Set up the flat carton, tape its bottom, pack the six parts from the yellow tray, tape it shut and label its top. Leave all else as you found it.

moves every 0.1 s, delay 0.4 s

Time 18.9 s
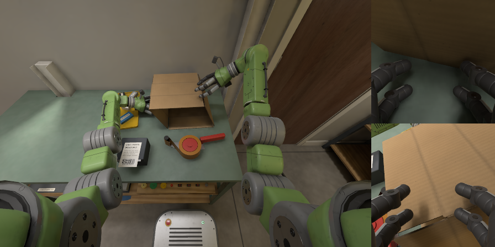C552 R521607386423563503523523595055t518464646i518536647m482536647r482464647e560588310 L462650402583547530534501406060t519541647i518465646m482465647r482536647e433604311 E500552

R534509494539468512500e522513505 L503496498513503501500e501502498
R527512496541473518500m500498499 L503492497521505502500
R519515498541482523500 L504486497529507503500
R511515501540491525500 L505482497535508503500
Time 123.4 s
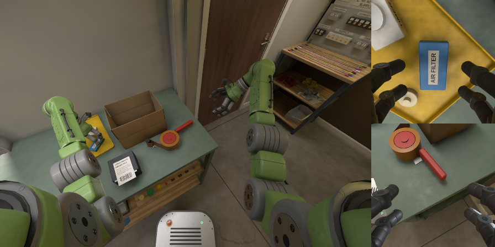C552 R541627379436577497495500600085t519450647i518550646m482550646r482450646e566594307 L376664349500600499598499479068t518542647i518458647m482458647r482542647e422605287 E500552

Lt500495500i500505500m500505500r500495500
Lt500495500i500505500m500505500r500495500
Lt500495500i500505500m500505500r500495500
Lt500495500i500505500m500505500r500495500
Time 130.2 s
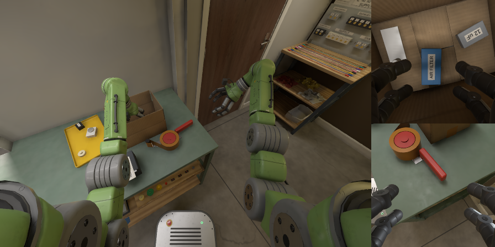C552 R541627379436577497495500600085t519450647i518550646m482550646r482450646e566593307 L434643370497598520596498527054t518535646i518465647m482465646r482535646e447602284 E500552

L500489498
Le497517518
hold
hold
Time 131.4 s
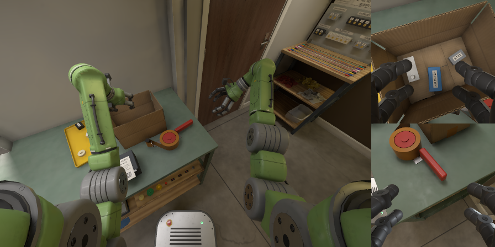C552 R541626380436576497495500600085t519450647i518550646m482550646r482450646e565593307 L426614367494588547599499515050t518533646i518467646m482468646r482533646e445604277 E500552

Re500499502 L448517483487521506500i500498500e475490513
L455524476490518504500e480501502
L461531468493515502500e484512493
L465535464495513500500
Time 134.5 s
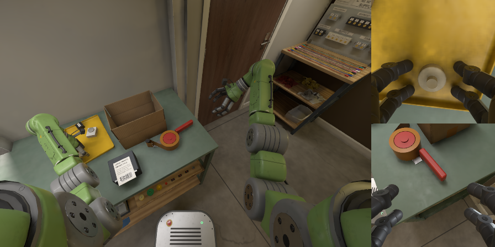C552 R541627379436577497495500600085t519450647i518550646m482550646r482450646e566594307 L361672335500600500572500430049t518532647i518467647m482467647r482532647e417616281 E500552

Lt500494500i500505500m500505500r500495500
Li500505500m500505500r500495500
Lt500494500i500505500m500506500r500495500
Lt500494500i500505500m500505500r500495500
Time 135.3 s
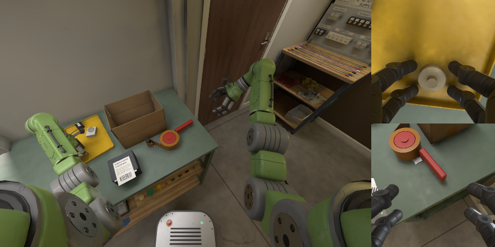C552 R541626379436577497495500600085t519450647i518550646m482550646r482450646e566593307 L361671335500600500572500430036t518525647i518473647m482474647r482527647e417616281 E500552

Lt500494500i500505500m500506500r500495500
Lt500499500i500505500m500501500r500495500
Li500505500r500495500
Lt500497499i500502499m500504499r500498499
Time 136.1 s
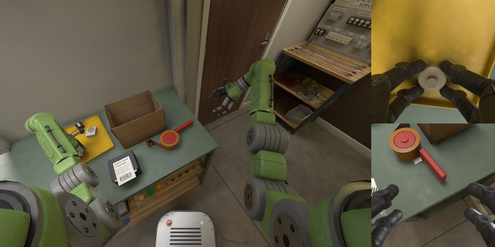C552 R541626379436577497495500600085t519450647i518550646m482550646r482450646e566593307 L361671335500600500572500430017t518516647i518483647m482480647r482517647e417616281 E500552

hold
Lm500520492
hold
hold
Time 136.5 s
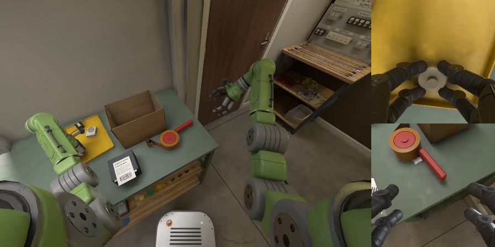C552 R541626379436577497495500600085t519450647i518550646m482550646r482450646e566593307 L361671335500600500572500430011t519512646i518485646m482483646r482515646e417616281 E500552

Lt499490496i500515494m500517494r500485494
Lt499503499i500502498m500504498r500498498
Lt499516501i500487501m500489501r500512501
Lt499519500i500482501m500484500r500517500
Lt499518500i500481501m500482500r500518500
Lt500508500i500490500m500491500r500509500
Li500497500
hold
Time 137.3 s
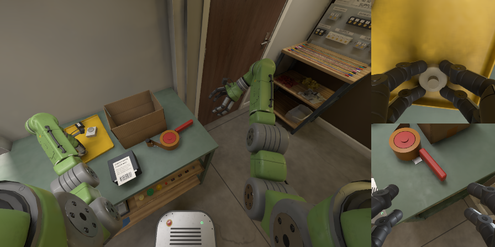C552 R541626379436577497495500600085t519450647i518550646m482550646r482450646e566593307 L361671335500600500572500430018t519517646i518483645m482482646r482518646e417616281 E500552

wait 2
L501487499
L501467499
L501451499
L501447499
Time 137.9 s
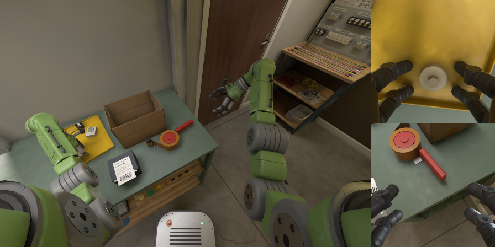C552 R541626379436577497495500600085t519450647i518550646m482550646r482450646e566593307 L361671335500600500572500430050t519533647i518467646m482466646r482533646e417616281 E500552

L501459499
L500479499
hold
hold
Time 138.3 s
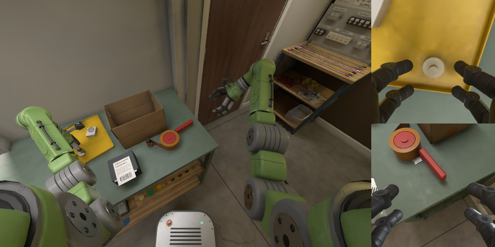C552 R541626379436577497495500600085t519450647i518550646m482550646r482450646e566593307 L362659335500600500572500430050t519533647i518467646m482467646r482533646e416611281 E500552

hold
hold
L502499499t500503500i500497500m500497500r500503500
Lt500507500i500493500m500493500r500507500
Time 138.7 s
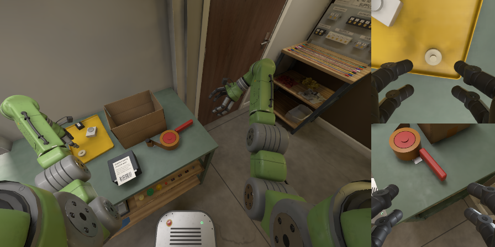C552 R541626379436577497495500600085t519450647i518550646m482550646r482450646e566593307 L361649335500600500572500431050t519533647i518467646m482467646r482533646e415604282 E500552

Lm500494500
hold
L501499499
hold
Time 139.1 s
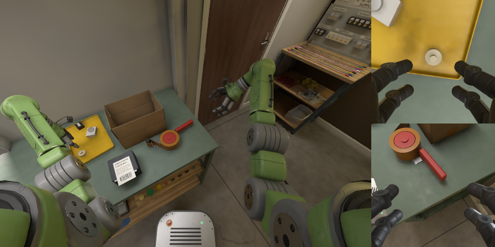C552 R541626379436577497495500600085t519450647i518550646m482550646r482450646e566593307 L361649335500600500572500430053t519535647i518466646m482465646r482535646e415604282 E500552

L501502499t500497500i500503500m500503500r500497500
L501521499t500495500i500505500m500505500r500495500
L502539499t500495500m500505500
L502541498t500495500i500505500m500505500r500495500
L501532499t500495500i500505500m500505500r500495500
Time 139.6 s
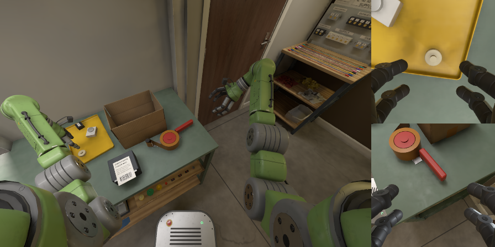C552 R541626379436577497495500600085t519450647i518550646m482550646r482450646e566593307 L362649335500600500572500430064t519540647i518460646m482461646r482540646e415604282 E500552

L500526499t500495500i500505500m500505500
L501521499t500495500i500505500m500505500r500495500
L501511499t500495500i500505500m500505500r500496500
Lt500495500i500505500m500505500r500496500
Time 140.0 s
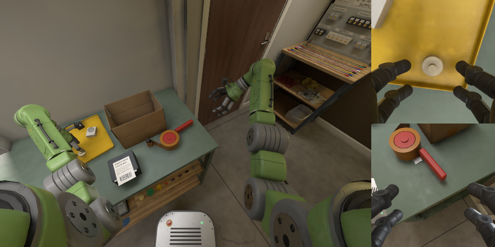C552 R541626379436577497495500600085t519450647i518550646m482550646r482450646e566593307 L362662335500600500572500430053t519535647i518465646m482465647r482535646e416611281 E500552

L501499499t500495500i500505500m500505500r500496500
Lt500495500i500505500m500505500r500496500
Lt500495500i500504500m500505500r500496500
Lt500495500i500504500m500505500r500496500
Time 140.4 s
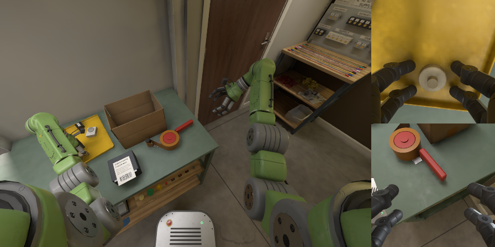C552 R541626379436577497495500600085t519450647i518550646m482550646r482450646e566593307 L362671335500600500572500431041t519528647i518471646m482471647r482530646e417615281 E500552

Lt500495500i500504500m500505500r500496500
Lt500495500i500504500m500505500r500496500
Lt500495500i500504500m500505500r500496500
Lt500499500i500504500m500501500r500496500
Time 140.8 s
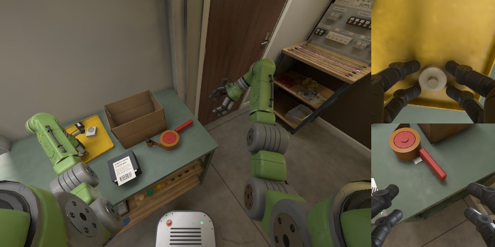C552 R541626379436577497495500600085t519450647i518550646m482550646r482450646e566593307 L362671335500600500572500430029t519522647i518477646m482477647r482525646e417615281 E500552

Lt500501500i500504501r500496501
Li500504500r500496500
Li500505500r500501500
Lt500494498i500506497m500508497r500493497
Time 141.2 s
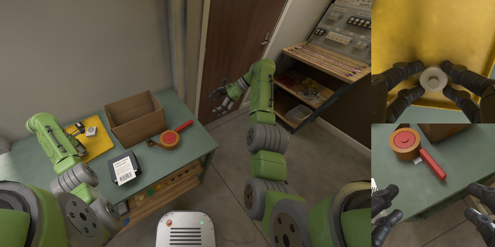C552 R541626379436577497495500600085t519450647i518550646m482550646r482450646e566593307 L362671335500600500572500430019t519516647i518481646m482482647r482521646e417615281 E500552

Lt500489496i500513495m500515495r500486495
Li500513495m500514495r500485495
Lt500498499i500504499m500504499r500495499
Lt500503501i500498501m500498501r500502501
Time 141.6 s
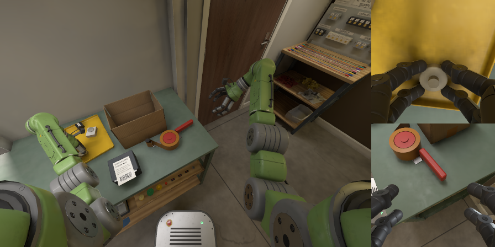C552 R541626379436577497495500600085t519450647i518550646m482550646r482450646e566593307 L362671335500600500572500431016t519517647i518485647m482481647r482519647e417615281 E500552

Lt500504501i500497501m500497501r500503501
Lt500504500i500497500m500496500r500503500
Lt500504500i500497500m500496500r500504500
Lt500506500i500493500m500494500r500506500
Lt500510500i500488500m500490500r500510500
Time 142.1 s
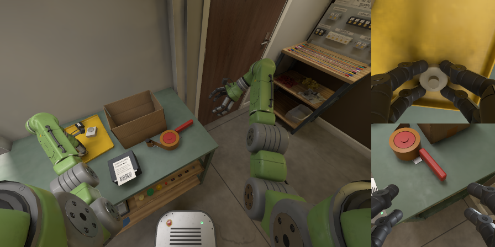C552 R541626379436577497495500600085t519450647i518550646m482550646r482450646e566593307 L362671335500600500572500430014t519516647i518485647m482483647r482519647e417615281 E500552

Lt500513500i500484500m500486500r500514500
Lt500515500i500482500m500484500r500516500
Lm500489500r500510500
Lr500505499
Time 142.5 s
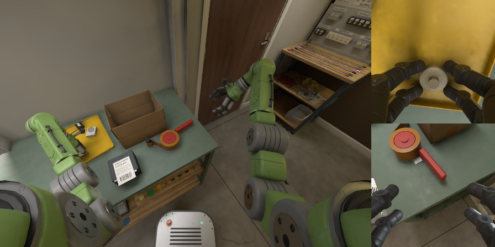C552 R541626379436577497495500600085t519450647i518550646m482550646r482450646e566593307 L362671335500600500572500430024t519521647i518481647m482478647r482523647e417615281 E500552

hold
hold
hold
hold
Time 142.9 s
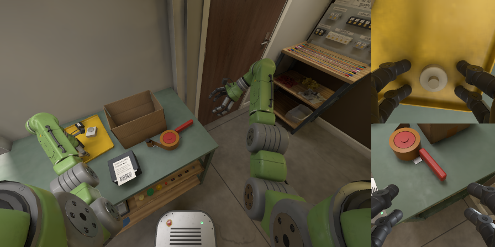C552 R541626379436577497495500600085t519450647i518550646m482550646r482450646e566593307 L362671335500600500572500430059t519538647i518462647m482462647r482539647e417615281 E500552

L501497499
L501479499e498496503
L500459499e496487504
L500448499
L501448499
L501466499
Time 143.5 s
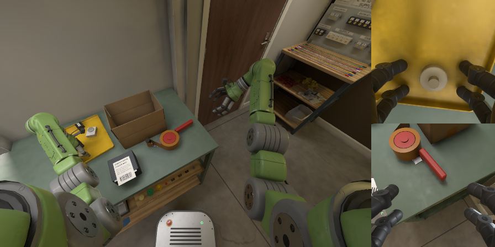C552 R541626379436577497495500600085t519450647i518550646m482550646r482450646e566593307 L362671335500600500572500430063t519539647i518460647m482460647r482540646e417615281 E500552

hold
hold
hold
hold
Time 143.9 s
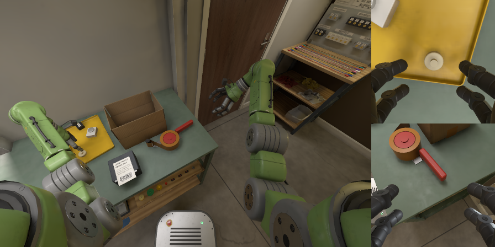C552 R541627379436577497495500600085t519450647i518550646m482550646r482450646e566594307 L362653335500600500572500430063t519539647i518460647m482460647r482540646e416608282 E500552

hold
L502520498t499495500i500505500m500505500r500495501
L502540498
L502542498t500495499i500505499m500505499r500495500
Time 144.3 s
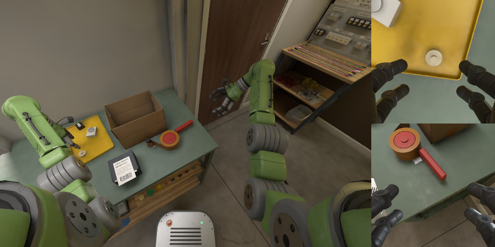C552 R541627379436577497495500600085t519450647i518550646m482550646r482450646e566594307 L362649335500600500572500430063t519539647i518460647m482460647r482540646e415606282 E500552

L501533499t500494500i500505500m500505500r500495500
L501526499t500495500i500505500m500505500r500495500
L501521499t500495500i500505500m500505500r500495500
L501512499t500495500i500505500m500505500r500495500
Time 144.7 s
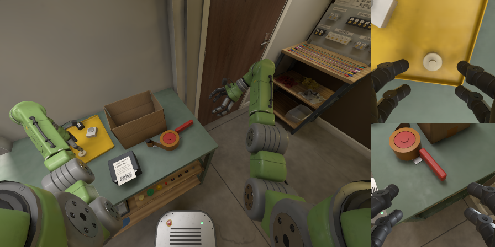C552 R541627379436577497495500600085t519450647i518550646m482550646r482450646e566594307 L362658335500600500572500431057t518536647i518463647m482463647r482537647e416610282 E500552

Lt500495500i500505500m500505500r500494500
Lt500495500i500505500m500505500r500494500
Lt500495500i500505500m500505500r500494500
Lt500495500i500505500m500505500r500494500
